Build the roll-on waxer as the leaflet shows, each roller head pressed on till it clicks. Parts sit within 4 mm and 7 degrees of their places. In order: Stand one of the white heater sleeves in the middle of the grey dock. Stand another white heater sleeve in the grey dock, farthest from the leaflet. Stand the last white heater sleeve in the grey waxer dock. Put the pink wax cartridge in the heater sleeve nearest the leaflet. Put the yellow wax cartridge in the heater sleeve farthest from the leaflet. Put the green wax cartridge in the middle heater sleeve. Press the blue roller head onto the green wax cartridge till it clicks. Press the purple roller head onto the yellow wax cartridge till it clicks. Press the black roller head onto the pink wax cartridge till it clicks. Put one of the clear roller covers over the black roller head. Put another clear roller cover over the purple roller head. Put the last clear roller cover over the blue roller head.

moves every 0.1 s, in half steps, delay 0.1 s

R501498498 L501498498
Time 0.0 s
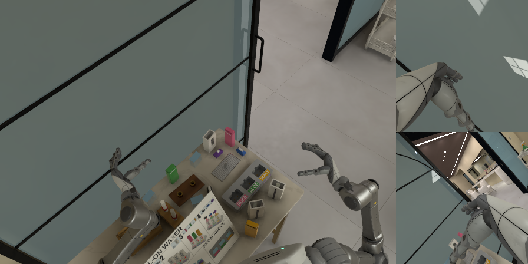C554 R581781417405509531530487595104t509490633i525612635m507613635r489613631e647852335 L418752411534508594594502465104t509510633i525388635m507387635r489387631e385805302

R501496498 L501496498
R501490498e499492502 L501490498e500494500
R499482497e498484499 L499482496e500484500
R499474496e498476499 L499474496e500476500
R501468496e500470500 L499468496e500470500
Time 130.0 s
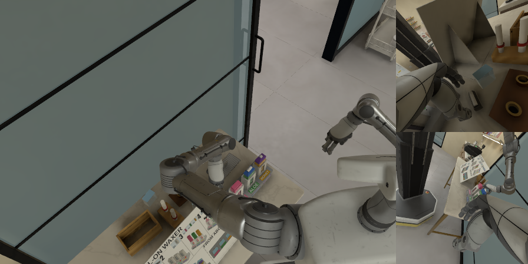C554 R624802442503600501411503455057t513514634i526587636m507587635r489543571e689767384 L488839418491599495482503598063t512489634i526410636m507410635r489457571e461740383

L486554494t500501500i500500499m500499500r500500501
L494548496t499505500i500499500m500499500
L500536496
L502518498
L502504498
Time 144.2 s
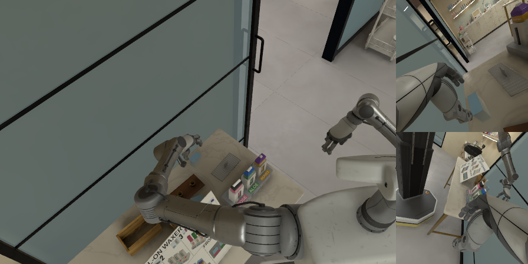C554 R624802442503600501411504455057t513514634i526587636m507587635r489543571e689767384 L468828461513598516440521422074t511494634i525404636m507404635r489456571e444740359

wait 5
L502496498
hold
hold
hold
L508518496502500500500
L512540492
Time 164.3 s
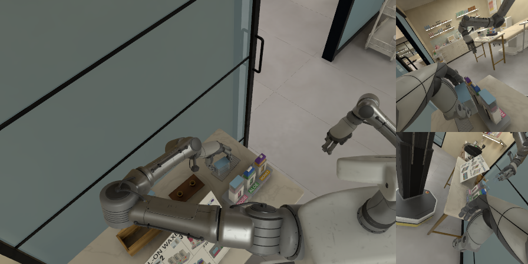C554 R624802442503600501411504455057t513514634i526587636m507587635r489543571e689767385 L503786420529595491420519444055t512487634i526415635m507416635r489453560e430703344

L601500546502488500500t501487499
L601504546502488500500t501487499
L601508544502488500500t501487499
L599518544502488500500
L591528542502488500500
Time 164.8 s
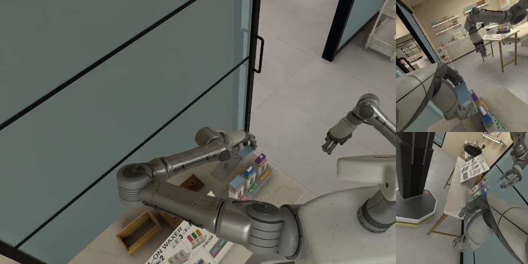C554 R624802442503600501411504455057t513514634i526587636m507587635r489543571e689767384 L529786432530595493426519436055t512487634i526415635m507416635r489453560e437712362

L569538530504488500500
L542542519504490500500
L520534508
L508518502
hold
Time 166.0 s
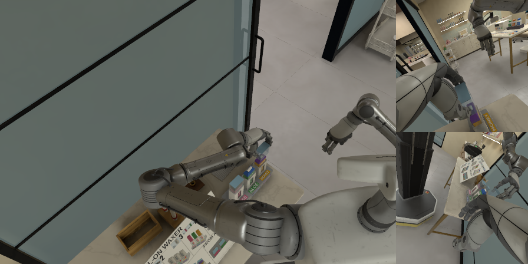C554 R624802442503600501411503455057t513514634i526587636m507587635r489543571e689767384 L545796440531595497431520430055t512487634i526415635m507416635r489453560e447734368

hold
hold
L498502496498500500500
L496506496498500502500
L496512496
L500518496
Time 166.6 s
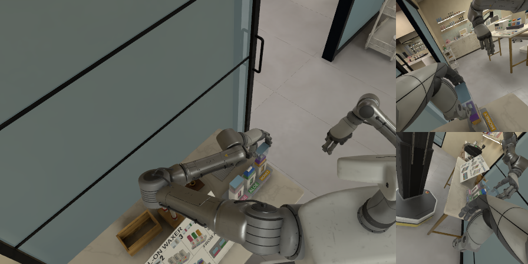C554 R624802442503600501411503455057t513514634i526587636m507587635r489543571e689767384 L545797440530595497431519430055t512487634i526415635m507416635r489453560e446734368

L502526496
L500530498
L500540498
L500546498
L500542498
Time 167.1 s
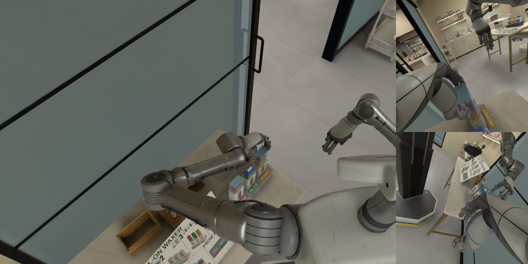C554 R624802442503600501411503455057t513514634i526587636m507587635r489543571e689767384 L544804440530595496431519430055t512487634i526415635m507416635r489453560e448738368

L500528498
L502514496
hold
hold
Lt501493500i500503500m499503500
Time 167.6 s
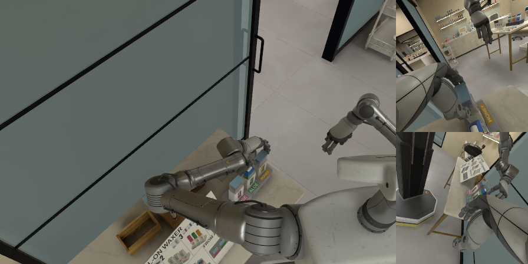C554 R624802442503600501411503455057t513514634i526587636m507587635r489543571e689767384 L544811440530595497431519430055t512487634i526415635m507416635r489453560e450742367

Lt500501500i500501500m500501500
Li500499500m500499500
hold
Lt500501500i500499500m500499500
Li500499500m500499500
Lt499504500i500496500m500496500
hold
Lt500501500i500496500m500495500r500502504
Lt500498500r500503507
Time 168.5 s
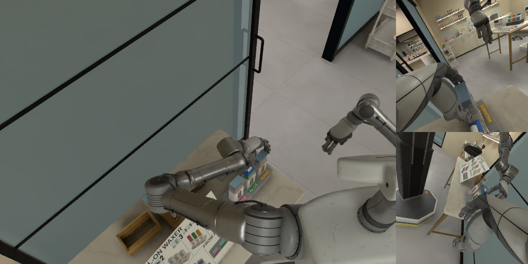C554 R624802442503600501411503455057t513514634i526587636m507587635r489543571e689767384 L544811440530595496431519430064t512492634i526411635m507412636r489453560e450742367

Lr500503507
Lr500501506
L498498496r500500504
Lr500500503
hold
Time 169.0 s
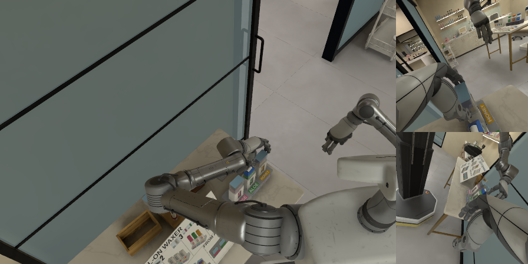C554 R624802442503600501411503455057t513514634i526587636m507587635r489543571e689767384 L544811440530595496431519430065t512490634i526409635m507409636r489456570e450742367

hold
L500476496
L500454496
L502444498
L502448498
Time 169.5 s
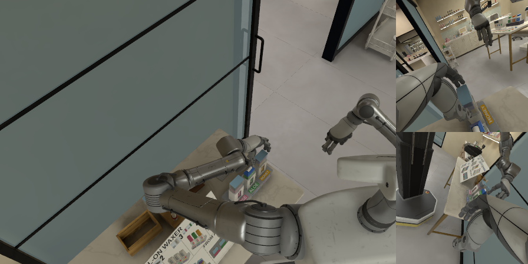C554 R624802442503600501411503455057t513514634i526587636m507587635r489543571e689767384 L544807439530595497431519430065t512490634i526409635m507409636r489457571e448740367

L502466498
hold
hold
hold
L500466498500494500500t500498500i499502500m499502500
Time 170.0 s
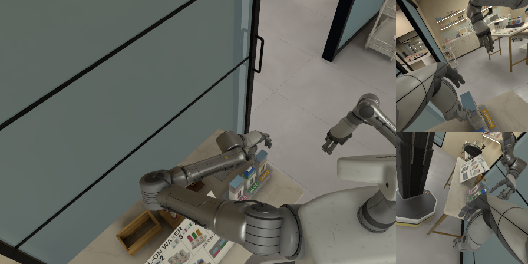C554 R624802442503600501411503455057t513514634i526587636m507587635r489543571e689767384 L544800439530595496431519430065t512490634i526409635m507409636r489457571e447736368

L500432496500488502500t501495500i499505500m499505500
L502406494500482504500i500505500m500505500
L502394496500480504500t501496500i500505500m500505500e488468502
L498386498502478502500t501496500m500504500e488456508
L494386498502480502500e488454508
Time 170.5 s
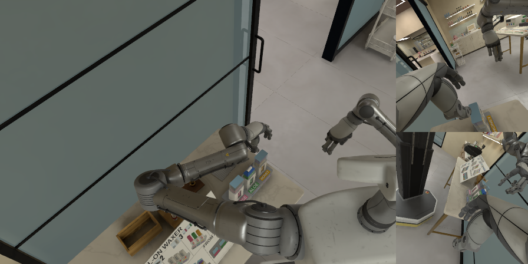C554 R624802442503600501411503455057t513514634i526587636m507587635r489543571e689767384 L544779439528596501441518421054t513485634i526415635m507415636r489457571e444732366

L482390500500480504500t500501500i500501500e486448506
L466394503498478504500t500499500e480430500
L446404503500478504500e474424485
L428420506500478504500
L410440508500478504500
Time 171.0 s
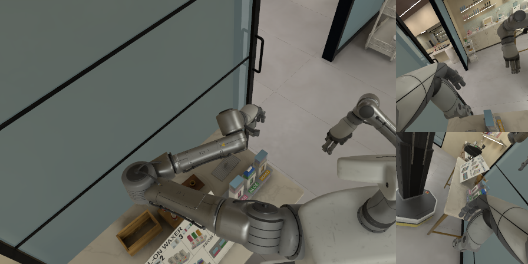C554 R624803442503600501411503455057t513514634i526587636m507587635r489543571e689767384 L535752441524597507457517411050t513482634i525416636m507417636r489457571e439716365

L400458510498478504500
L394476512498480504500
L390488513500480504500
L390496511500478504500
L390498507498478504500
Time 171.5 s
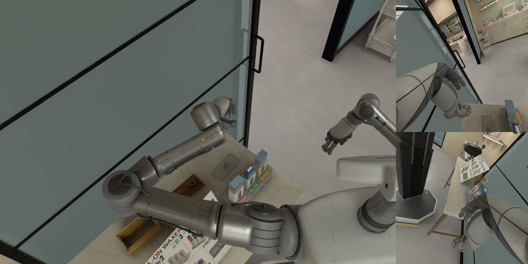C554 R624802442503600501411503455057t513514634i526587636m507587635r489543571e689767385 L507745444520598510475515404050t513482634i525416636m507417636r489457571e432701350

L390498503498478504500
L390498495500478504500
L392498486500476504500
L391500478498476504500
L393498470498478504500
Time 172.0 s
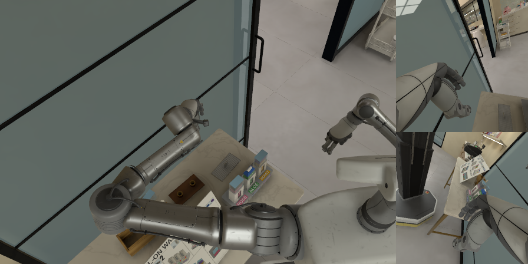C554 R624802442503600501411503455057t513514634i526587636m507587635r489543571e689767385 L478745444515598512495513401050t513482634i525416636m507417636r489457571e429690334

L397498464498478504500
L399498456498478504500
L401498448498478504500
L405498442498478504500
L409500438498478504500
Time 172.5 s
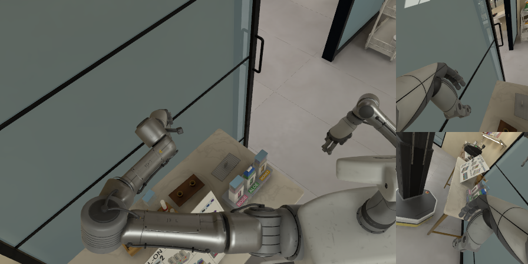C554 R624802442503600501411503455057t513514634i526587636m507587635r489543571e689767385 L450745433510599513514512402050t513482634i525416636m507417636r489457571e431674319

L411504438496478504500
L411512438496478504500
L415528440496478504500
L421544444498478502500
L431564452498478502500
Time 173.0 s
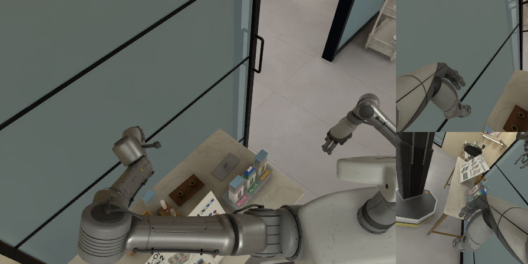C554 R624802442503600501411503455057t513514634i526587636m507587635r489543571e689767385 L426749418504599512533510406050t513482634i525416636m507417636r489457571e437660310

L445582459496478502500
L463598471496478504500
L478606481496478504500
L492608490498478502500
L500610496498478502500
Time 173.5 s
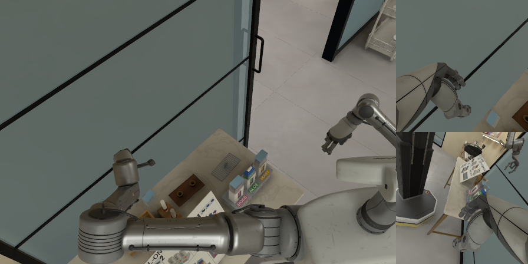C554 R624802442503600501411504455057t513514634i526587636m507587635r489543571e689767385 L413774410500600509551508414050t513482634i525416636m507417636r489457571e433670312

L504610496498478502500
L504610496496478502500
L504610498496478502500e487586546
L504610498496478502500e493590552
Re498498504 L504608500496478504500e497590548
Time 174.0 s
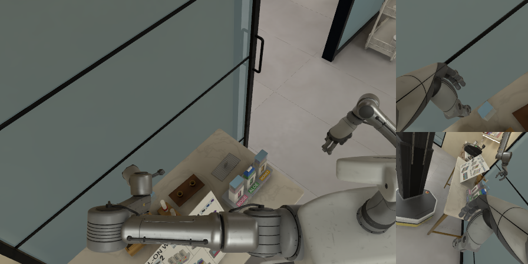C554 R624802442503600502411504455057t513514634i526587636m507587635r489543571e689767385 L413803410498600506567506426050t513482634i525416636m507417636r489457571e428691323

L504604500498478502500e503592542
L502588500498482502500
L502566498498486502500
L504538498498492502500
L504516498500496502500
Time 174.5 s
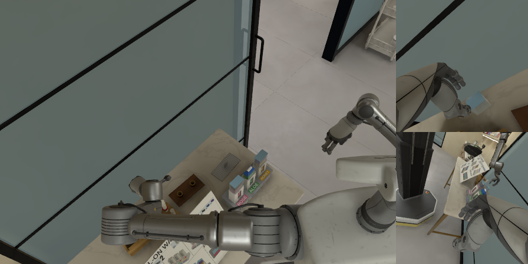C554 R624802442503600501411504455057t513514634i526587636m507587635r489543571e689767385 L414827410496600503578505438050t513482634i525416636m507417636r489457571e429711332

L502504498
hold
hold
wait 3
L502494500
hold
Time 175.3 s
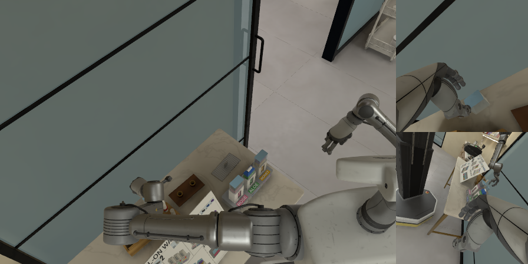C554 R624802442503600501411504455057t513514634i526587636m507587635r489543571e689767385 L414828410496600503579506438050t513482634i525416636m507417636r489457571e429714333

hold
hold
L506518502500498500500t500497500i500503500m500503500
L508540506500496500500t500496500i500502500
L508554506500496500500t500499500m500501500
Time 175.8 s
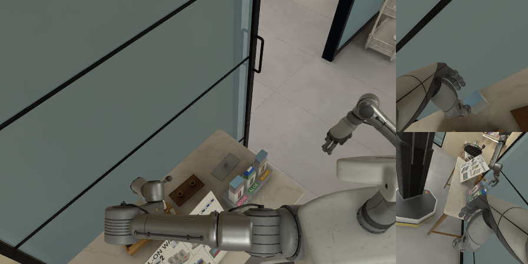C554 R624802442503600501411504455057t513514634i526587636m507587635r489543571e689767385 L414831410496600503579505439047t513481634i525418636m507418636r489457571e429715333

L504554504500496500500t500499500i500501500m500501500
L502544502e512538520
L502530498e510528516
L504516498
hold
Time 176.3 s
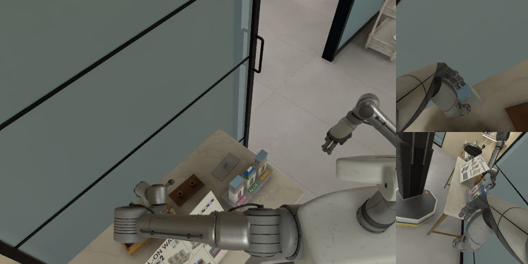C554 R624802442503600501411504455057t513514634i526587636m507587635r489543571e689767385 L414843411496600503581505441044t514479634i525419636m507420636r489457571e432726337

hold
Lm500499500
Lt500499500i500502500m500502500
Lt501495500i500505500m500505500
Li500505500
Lt501496500i500505500m500505500
Lt501496500i500505500m500505500
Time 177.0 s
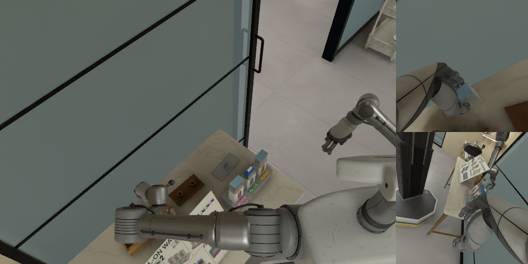C554 R624802442503600501411504455057t513514634i526587636m507587635r489543571e689767385 L415843411496600503580505441036t514476634i525423636m507424636r489457571e432727337

Lt501496500i500505500m500505500
Lt500501500i500506500m500502500
Lt500496499i500502499m500502499
Lt501491498i500502499m500503498r500500498
Lt501486497i499503499m500505498r500500497
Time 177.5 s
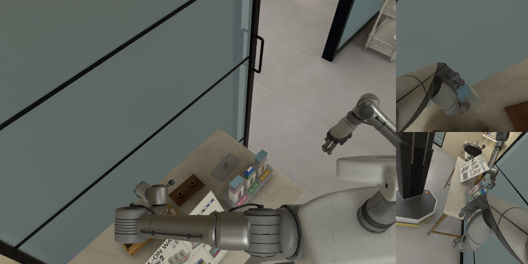C554 R624802442503600501411504455057t513514634i526587636m507587635r489543571e689767385 L415843411496600503580505441031t514475634i526429636m507428636r489457571e432727337

Lt501488497i499504499r500500497
Lt501488497i499506498m500506498r500500497
Lt501489498r500500497
Lt501489498r500500497
Lt501489498r500499497
